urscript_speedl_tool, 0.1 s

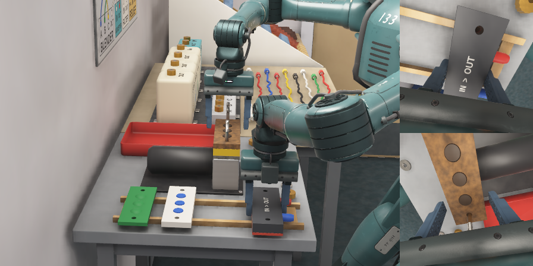R 72 505 1442, 0 100 -1, -100 0 6, 74. L 142 600 1189, -1 100 0, 100 1 -5, 57. Base. Camera 626, 1 35 94, 100 -1 0

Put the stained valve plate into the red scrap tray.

speedl(in_tool([0.000, 0.000, 0.000, 0.00, 0.00, 0.00]), a=5) # right
rq_move(176) # right
speedl(in_tool([0.000, 0.000, 0.000, 0.00, 0.00, 0.00]), a=5) # left
rq_move(144) # left
set_base([0.000, 0.000, 0.00])
